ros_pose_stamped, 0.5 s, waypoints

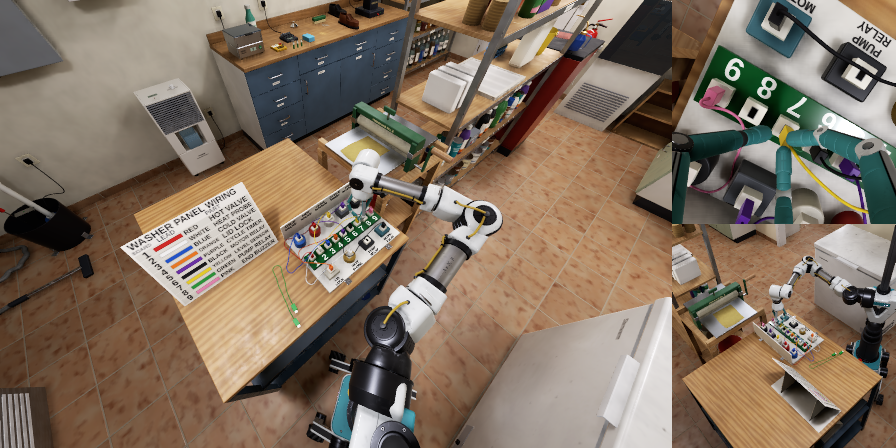R 274 -666 84, 1 2 -100, 50 86 2, 13, tips 0 -20 199, 8 5 199, -8 4 199. Base. Head -71 56. Camera 179 -78 901, 18 -53 -83, -95 -32 0
pose: {position: {x: 0.2741, y: -0.6659, z: 0.0839}, orientation: {x: 0.261, y: 0.965, z: 0.010, w: 0.002}}
gripper: {position: 0.0127}
thumb: {thumb_x: 0.0000, thumb_y: -0.0201, thumb_z: 0.1993}
index: {index_x: 0.0079, index_y: 0.0047, index_z: 0.1994}
middle: {middle_x: -0.0079, middle_y: 0.0042, middle_z: 0.1993}
base: {forward: 0.0000, left: 0.0000, turn_left: 0.000}
head: {pan: -1.246, tilt: 0.975}

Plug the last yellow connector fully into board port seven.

pose: {position: {x: 0.2719, y: -0.6686, z: 0.0648}, orientation: {x: 0.261, y: 0.965, z: 0.009, w: 0.001}}
gripper: {position: 0.0116}
thumb: {thumb_x: 0.0000, thumb_y: -0.0206, thumb_z: 0.1993}
index: {index_x: 0.0069, index_y: 0.0044, index_z: 0.2000}
middle: {middle_x: -0.0058, middle_y: 0.0049, middle_z: 0.1994}
base: {forward: -0.0001, left: -0.0001, turn_left: 0.000}
